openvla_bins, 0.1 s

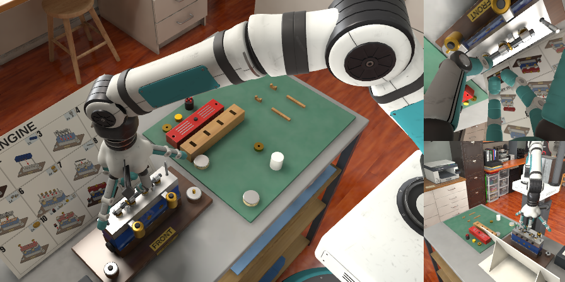R -167 87 892, 1 61 79, -74 -53 42, 18, tips 0 -17 146, 113 -37 129, 10 13 147, -10 14 147, -113 -37 129. Base. Camera 951, 1 -63 -78

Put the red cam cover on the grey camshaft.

131 121 128 128 128 128 29 128 128 128 128 128 128 128 128 128 128 128 128 128 128 128 128 128 128
